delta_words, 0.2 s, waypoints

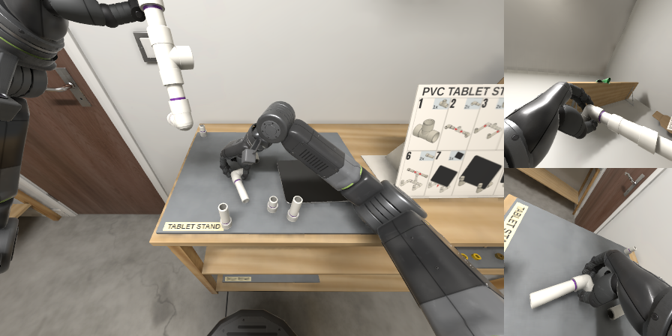R -49 381 355, 0 100 0, -91 0 41, 31, tips 15 23 125, 24 68 126, 6 69 126, -10 40 66, -21 39 60. L -129 -17 297, 87 10 48, -22 95 22, 24, tips 16 -27 124, 24 -68 125, 6 -65 124, -10 -43 56, -22 -42 51. Base. Head 0 35. Camera 409, 0 71 71, 100 0 0

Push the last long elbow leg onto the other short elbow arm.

R right 0 close 15t501508497i499495498m500496498r500500499l500500499 L right 0 close 15t502482495i499512497m500506498r500500500l501500500 B500500500 E499501
